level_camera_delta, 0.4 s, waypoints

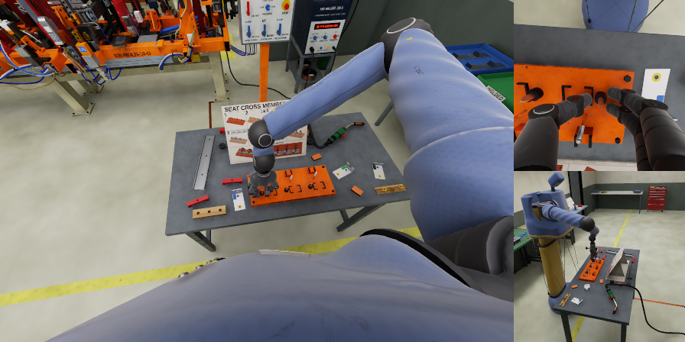R 25 787 373, 0 100 1, -99 0 -15, 24, tips 0 -24 177, 15 22 178, -15 23 179. Base. Head -8 58. Camera 837, 0 85 53, 100 0 0

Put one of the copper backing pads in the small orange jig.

R514465500500498499520t500490500i500510500m500510500 B500500500
